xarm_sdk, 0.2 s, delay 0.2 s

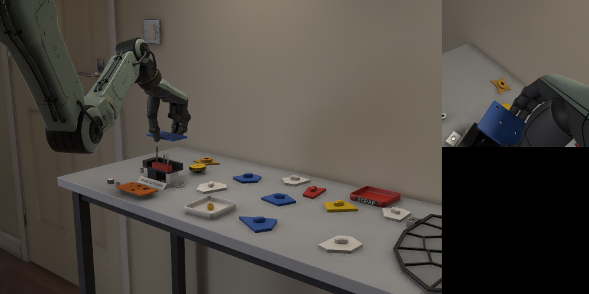R 659 272 139, 0 0 -100, 100 1 0, 51, tips 20 20 149, 30 91 150, 9 91 150, -14 51 67. Camera -401 -961 499, 70 68 -24, 69 -72 -1
arm.set_servo_cartesian([658.9, 272.5, 139.2, 180.0, 0.2, 90.8])
arm.set_gripper_position(380)
arm.move_thumb(19.8, 20.4, 148.7)
arm.move_index(30.3, 91.0, 150.0)
arm.move_middle(8.5, 91.1, 149.9)
arm.move_ring(-13.6, 51.3, 67.4)

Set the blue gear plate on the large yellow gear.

arm.set_servo_cartesian([749.3, 268.4, 140.6, 180.1, 0.3, 90.2])
arm.set_gripper_position(269)
arm.move_thumb(20.6, 29.6, 147.8)
arm.move_index(30.7, 85.6, 149.8)
arm.move_middle(8.4, 85.7, 148.8)
arm.move_ring(-13.6, 50.5, 68.0)
